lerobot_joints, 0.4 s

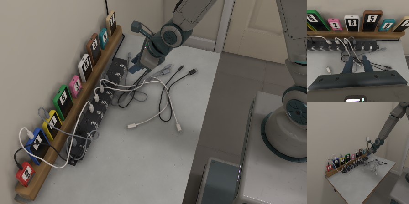R joints 37 29 23 129 -3 -10 -22, 558 -110 130, 59 0 -81, 9 -99 6, 29. Torso joints 523. Base. Camera 281 528 891, 18 -55 -81, -95 -31 -1
{"j1.pos": 36.8, "j2.pos": 28.9, "j3.pos": 23.2, "j4.pos": 129.1, "j5.pos": -3.5, "j6.pos": -10.5, "j7.pos": -22.2, "grip.pos": 26, "t1.pos": 523.1, "forward.pos": 0.0, "left.pos": 0.0, "turn_left.pos": 0.0}

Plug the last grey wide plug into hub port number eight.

{"j1.pos": 27.0, "j2.pos": 27.3, "j3.pos": 11.7, "j4.pos": 123.1, "j5.pos": -5.3, "j6.pos": 6.8, "j7.pos": -26.0, "grip.pos": 26, "t1.pos": 523.0, "forward.pos": 0.0, "left.pos": 0.0, "turn_left.pos": 0.0}
